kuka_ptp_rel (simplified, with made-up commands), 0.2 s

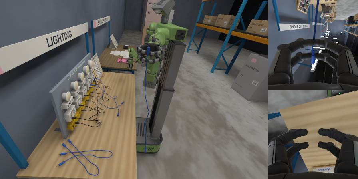R joints 56 -33 71 66 133 130 -3, 271 -484 919, 0 0 -100, 18 98 0, 22, tips 18 -19 131, 18 19 131, -18 19 131, -18 -20 131. L joints 73 -8 76 109 41 -117 -51, 215 620 1461, 31 94 -13, -95 32 0, 0, tips 19 8 131, 18 -5 131, -18 -11 129, -18 11 129. Torso joints 800. Base. Camera 293 1166 1636, -6 -84 -54, -100 1 10

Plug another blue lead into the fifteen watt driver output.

R: PTP_REL {A1 -0.03, A2 -0.24, A3 0.62, A4 -0.02, A5 -0.42, A6 0.62, A7 -0.38}
R: GRIP(22.3)
L: PTP_REL {A1 -4.09, A2 0.24, A3 0.26, A4 1.03, A5 0.16, A6 -2.24, A7 1.40}
L: GRIP(0.4)
SET_torso({t1 -3.2})
